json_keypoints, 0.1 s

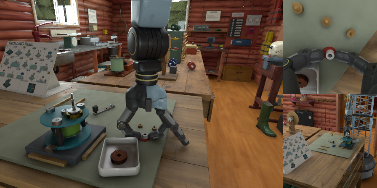R 637 -49 915, 0 0 -100, -95 -31 0, 21, tips 0 -24 158, 30 114 166, 0 20 160, -30 115 165. Camera 551 377 1223, 21 -91 -35, -97 -23 1
{"arm": {"points": [637.0, -49.3, 1035.3, 656.8, -42.5, 915.4, 617.7, -55.1, 915.3], "thumb": [0.0, -24.3, 158.0], "index": [30.3, 113.9, 166.0], "middle": [0.0, 20.0, 159.9], "ring": [-30.3, 115.2, 165.1]}}

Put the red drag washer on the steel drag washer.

{"arm": {"points": [637.2, -49.2, 1036.7, 649.8, -44.7, 916.7, 624.9, -52.8, 916.6], "thumb": [0.0, -21.6, 157.0], "index": [30.3, 112.3, 167.0], "middle": [0.0, 16.1, 158.8], "ring": [-30.3, 111.0, 167.5]}}
